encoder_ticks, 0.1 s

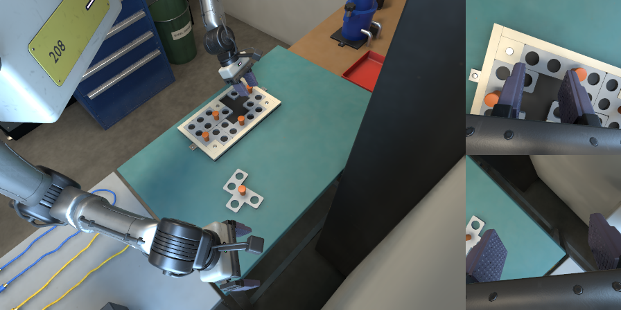R joints -21 -9 11 125 13 -72 149, 346 -232 209, 55 15 -82, 26 -97 0, 94. L joints 33 67 -104 111 -18 -30 -96, 280 325 122, 46 -25 -85, -48 -88 0, 40. Torso joints 629. Base. Camera 420 -378 820, -18 52 -83, 98 14 -12
1809,1942,2173,3472,2195,1228,3747,94,2423,2814,868,3312,1840,1703,956,40,629,0,0,2048

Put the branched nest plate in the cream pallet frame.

1809,1942,2174,3472,2196,1227,3747,94,2468,2754,825,3334,1889,1678,856,40,629,0,0,2048
